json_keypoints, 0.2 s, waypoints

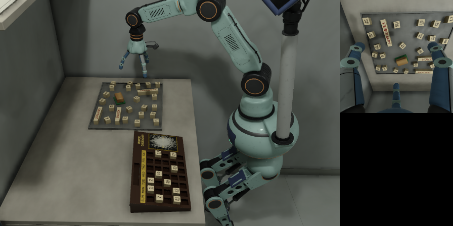R 483 -214 189, 1 -1 -100, 57 82 0, 142, tips 0 -82 147, 71 41 147, -71 41 147. Base. Camera 443 1186 960, -7 -80 -60, -100 7 2
{"arm": {"points": [482.6, -213.1, 309.1, 437.1, -280.2, 189.2, 529.7, -147.2, 189.1], "thumb": [0.0, -81.8, 146.7], "index": [70.7, 40.8, 146.7], "middle": [-70.7, 40.8, 146.7]}, "base": [0.0, 0.0, 0.000]}

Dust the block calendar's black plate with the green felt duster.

{"arm": {"points": [482.9, -214.0, 308.7, 437.4, -281.0, 188.7, 530.0, -148.0, 188.7]}}
